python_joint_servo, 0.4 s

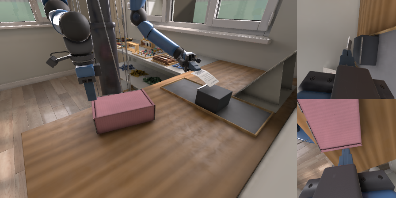R joints -15 14 78 0 -92 -77, 510 -103 893, 0 0 -100, 100 4 0, 0. L joints 59 -9 67 -81 65 -35, 420 396 902, 99 -9 -10, -9 6 -99, 0. Torso joints 820. Base. Camera 995 -58 1158, -80 28 -53, 33 95 0
right.servo_j([-0.257, 0.252, 1.353, 0.000, -1.605, -1.349])
right.gripper.move(0.000)
left.servo_j([1.037, -0.153, 1.175, -1.416, 1.142, -0.613])
left.gripper.move(0.000)
torso.move(0.820)
base.move(0.000, 0.000, 0.000)

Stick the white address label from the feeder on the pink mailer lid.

right.servo_j([-0.257, 0.251, 1.354, 0.000, -1.605, -1.350])
left.servo_j([1.029, -0.156, 1.185, -1.410, 1.137, -0.610])
